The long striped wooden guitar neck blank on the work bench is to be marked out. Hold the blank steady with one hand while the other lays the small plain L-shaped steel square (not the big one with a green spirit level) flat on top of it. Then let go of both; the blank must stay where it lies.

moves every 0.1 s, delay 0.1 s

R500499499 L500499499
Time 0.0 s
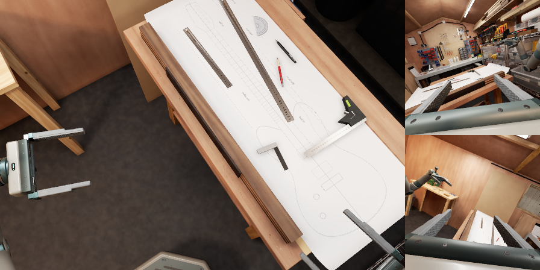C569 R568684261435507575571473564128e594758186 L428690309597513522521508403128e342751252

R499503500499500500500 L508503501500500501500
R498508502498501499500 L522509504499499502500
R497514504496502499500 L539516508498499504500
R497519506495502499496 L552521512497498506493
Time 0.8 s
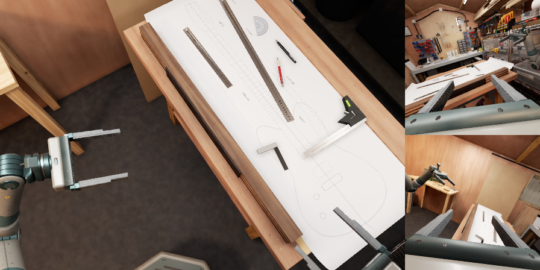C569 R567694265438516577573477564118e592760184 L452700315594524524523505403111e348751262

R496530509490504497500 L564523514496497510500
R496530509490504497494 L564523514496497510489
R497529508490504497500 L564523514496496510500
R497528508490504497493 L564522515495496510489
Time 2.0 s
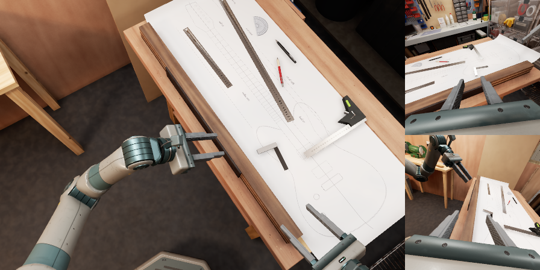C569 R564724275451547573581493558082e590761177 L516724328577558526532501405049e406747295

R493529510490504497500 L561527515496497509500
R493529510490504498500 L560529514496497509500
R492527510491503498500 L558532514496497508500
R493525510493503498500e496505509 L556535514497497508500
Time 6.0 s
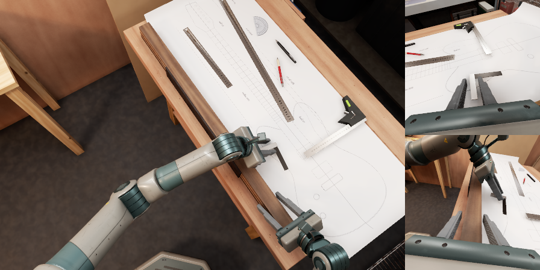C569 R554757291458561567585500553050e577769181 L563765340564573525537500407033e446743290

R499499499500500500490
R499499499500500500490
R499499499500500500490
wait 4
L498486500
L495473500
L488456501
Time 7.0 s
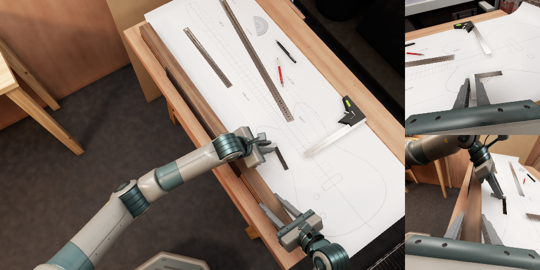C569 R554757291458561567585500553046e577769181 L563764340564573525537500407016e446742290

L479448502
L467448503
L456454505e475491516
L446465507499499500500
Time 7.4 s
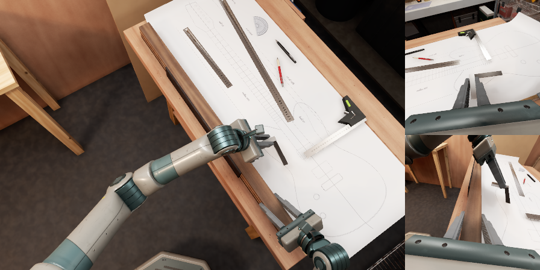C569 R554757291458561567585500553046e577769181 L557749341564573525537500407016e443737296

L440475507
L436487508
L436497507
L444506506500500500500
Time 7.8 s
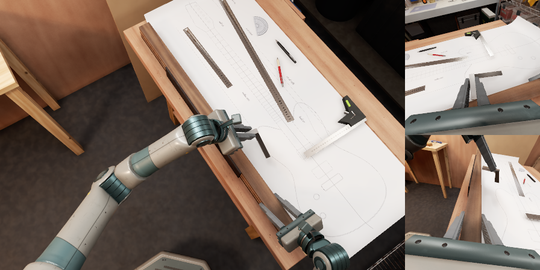C569 R554757291458561567585500553046e577769181 L539740344564573526538500407016e430737300

L456511505e464513495
L473510502
hold
hold
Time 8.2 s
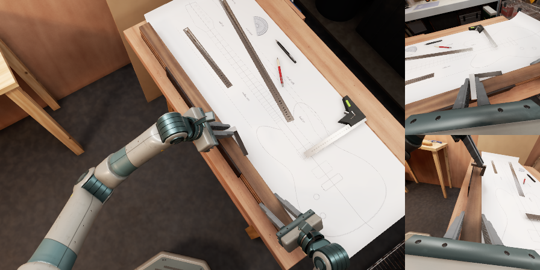C569 R554757291458561567585500553046e577769181 L523743347564573525538499407016e417741300

hold
hold
L498504500499500501500
L498510500497500503500
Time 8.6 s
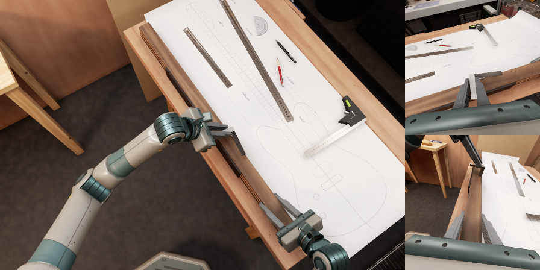C569 R554757291458561567585500553046e577769181 L522743347563573525538500407016e416742299

L498514499496500503500
L499513499496500503500
L499511499
L499508499
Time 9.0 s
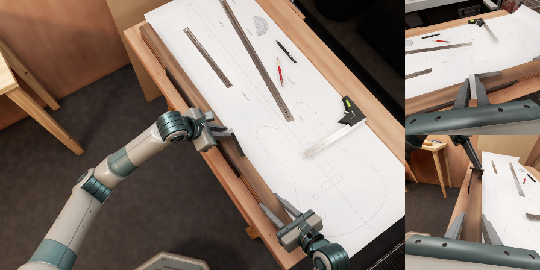C569 R554757291458561567585500553046e577769181 L522748347561576522538497407016e417742299

L499505499
hold
hold
L498501500500500500528
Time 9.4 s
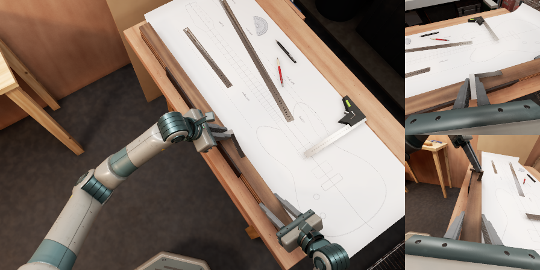C569 R554757291458561567585500553046e577769181 L522749347561576522538497407016e417742299

hold
hold
L499500500
L499498499
L497487498
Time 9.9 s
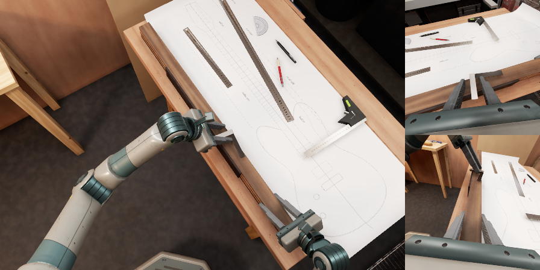C569 R554757291458561567585500553046e577769181 L522750347561576522538497407044e417742299

L494474497500500500528
L487457495
L480448492500500500535e497479515
L474442489e494477516
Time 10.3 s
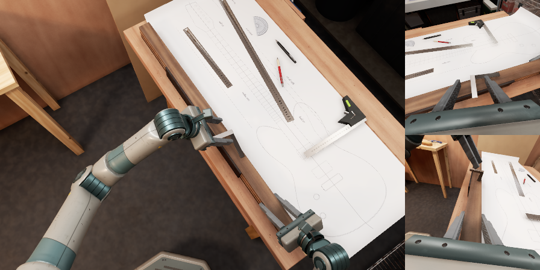C569 R554757291458561567585500553046e577769181 L520741346561576522538497408086e416739301

R499499499500500500536 L471442487500500500527e493476516
L472447488
L476455490e488473516
L484471493e489479512
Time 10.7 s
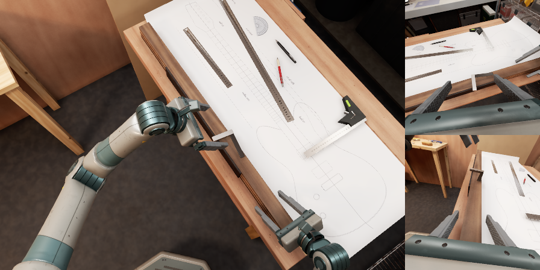C569 R554757291458561567585500553082e577769181 L511723343561576523538497408128e414732306

R499497499 L492484496
R501486498e505498509
R503473495500500500515e514493515
R507458489e524486518
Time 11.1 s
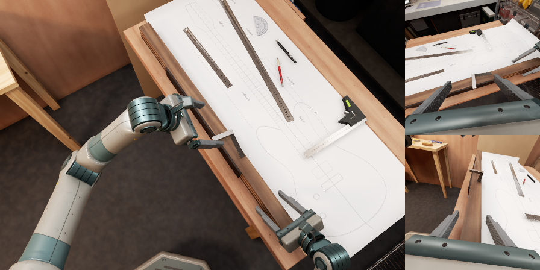C569 R555755291458561567585500553082e577769181 L508717342561576523538497408128e411727309

R510448482500500500531
R514442476
R515442473500500500511
R514448475
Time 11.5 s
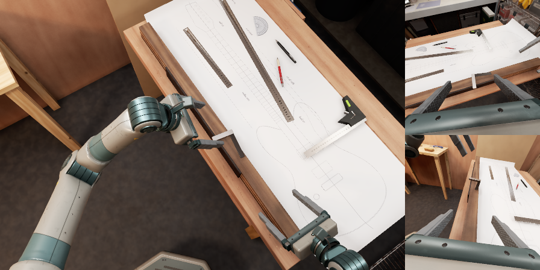C569 R558739285458561567585500553127e587763186 L508717342561576522538497408128e411727310

R511455479 L498499499
R507471487
R503484493e509491506
hold
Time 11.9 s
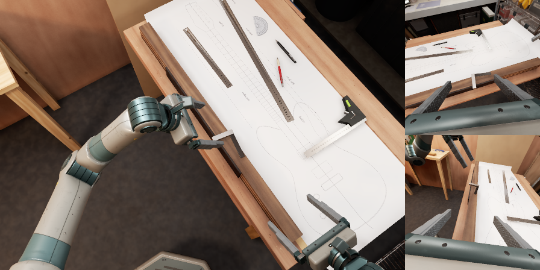C569 R562725279458562567585500553128e599754187 L508717342561576522538497408128e411727309

hold
hold
hold
hold
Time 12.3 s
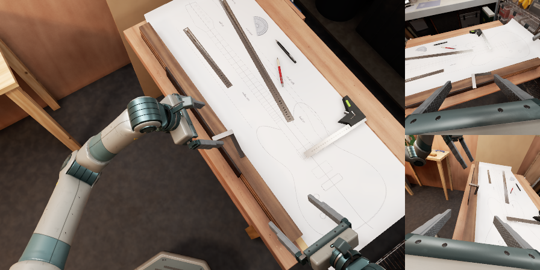C569 R563725279458561567585500553128e599754188 L508717342561576522538497408128e411727309

hold
hold
hold
hold
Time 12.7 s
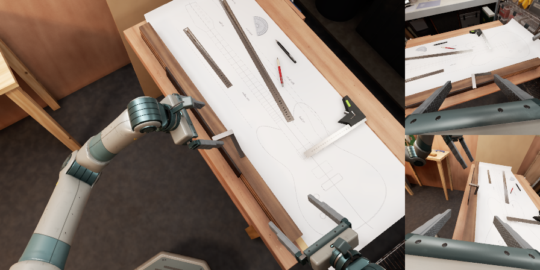C569 R563725279458561567585500553128e599754188 L508717342561576522538497408128e411727309

hold
hold
hold
hold
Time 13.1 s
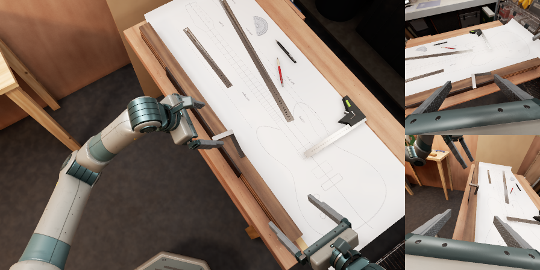C569 R563725279458561567585500553128e599754188 L508717342561576522538497408128e411727309

done
